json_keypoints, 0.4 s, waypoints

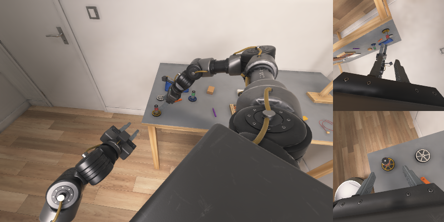R 529 -497 100, 47 29 -84, 53 -85 0, 76. L 438 -215 206, 40 -83 -38, 84 16 52, 33. Camera 104 -59 674, 46 -51 -73, -74 -68 0
{"right": {"points": [473.1, -532.0, 200.8, 503.7, -456.8, 100.2, 554.3, -538.1, 100.5]}, "left": {"points": [390.0, -115.1, 252.2, 460.1, -210.9, 220.1, 415.4, -219.5, 192.6]}}

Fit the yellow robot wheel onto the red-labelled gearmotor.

{"right": {"points": [470.9, -535.0, 206.5, 500.7, -459.6, 106.0, 551.8, -540.4, 105.9]}, "left": {"points": [389.0, -115.6, 251.4, 460.1, -210.6, 219.5, 415.7, -219.6, 191.6]}}
